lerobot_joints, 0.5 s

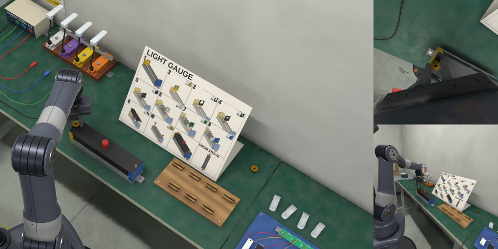R joints -51 17 83 0 79 -17, 318 313 87, 1 0 -100, 92 -39 1, 24. Torso joints 309. Base. Camera -32 -671 1536, 38 45 -81, 84 -54 9
{"j1.pos": -50.6, "j2.pos": 17.1, "j3.pos": 83.4, "j4.pos": -0.4, "j5.pos": 79.1, "j6.pos": -16.6, "grip.pos": 22, "t1.pos": 309.3, "forward.pos": 0.0, "left.pos": 0.0, "turn_left.pos": 0.0}

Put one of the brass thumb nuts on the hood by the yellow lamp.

{"j1.pos": -50.2, "j2.pos": 17.0, "j3.pos": 83.6, "j4.pos": 0.1, "j5.pos": 78.8, "j6.pos": 43.4, "grip.pos": 0, "t1.pos": 309.2, "forward.pos": 0.0, "left.pos": 0.2, "turn_left.pos": 0.0}
